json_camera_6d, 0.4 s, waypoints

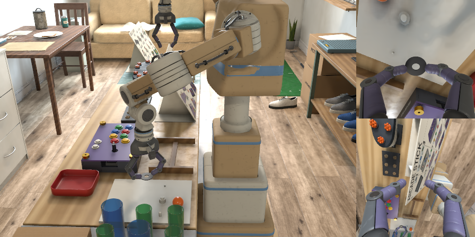R -55 -338 1702, 2 90 43, 100 -6 7, 38, tips 0 -27 146, 0 27 147. L -103 192 1226, 2 90 43, -91 19 -37, 32, tips 0 25 130, 0 -23 131. Base. Camera 749, -2 -90 -43
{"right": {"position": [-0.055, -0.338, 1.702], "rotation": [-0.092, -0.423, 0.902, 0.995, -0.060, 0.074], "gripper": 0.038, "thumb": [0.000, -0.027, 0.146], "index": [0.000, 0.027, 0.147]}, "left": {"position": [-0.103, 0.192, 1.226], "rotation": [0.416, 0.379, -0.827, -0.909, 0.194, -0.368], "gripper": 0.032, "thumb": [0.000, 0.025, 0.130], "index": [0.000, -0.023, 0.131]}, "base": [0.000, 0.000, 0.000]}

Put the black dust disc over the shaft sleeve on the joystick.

{"right": {"position": [-0.055, -0.339, 1.702], "rotation": [-0.092, -0.422, 0.902, 0.995, -0.060, 0.074], "gripper": 0.038, "thumb": [0.000, -0.027, 0.146], "index": [0.000, 0.027, 0.147]}, "left": {"position": [-0.202, 0.097, 1.323], "rotation": [0.445, 0.372, -0.814, -0.895, 0.204, -0.396], "gripper": 0.018, "thumb": [0.000, 0.022, 0.129], "index": [0.000, -0.019, 0.128]}, "base": [0.000, 0.000, -0.001]}
